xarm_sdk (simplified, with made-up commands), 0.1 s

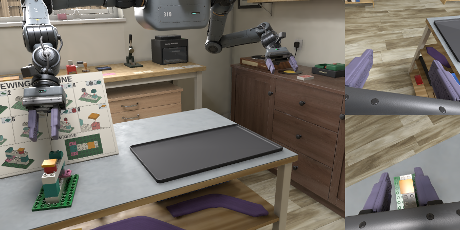R 564 -626 185, 63 -18 -76, -28 -96 0, 40. L 295 395 202, 82 -27 -51, -34 -94 -5, 94. Base. Camera 1356 -631 471, -86 39 -32, 42 91 -3
right.set_servo_cartesian([564.3, -626.0, 185.2, -179.7, -40.9, -16.5])
right.set_gripper_position(366)
left.set_servo_cartesian([295.3, 394.9, 202.2, -174.4, -58.9, -24.7])
left.set_gripper_position(850)
base.move(0.0, 0.0, 0.0)

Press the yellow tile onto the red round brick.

right.set_servo_cartesian([563.9, -626.0, 205.5, -179.6, -40.7, -16.5])
right.set_gripper_position(416)
left.set_servo_cartesian([295.2, 395.3, 202.2, -174.4, -58.9, -24.6])
base.move(0.0, -0.1, 0.0)
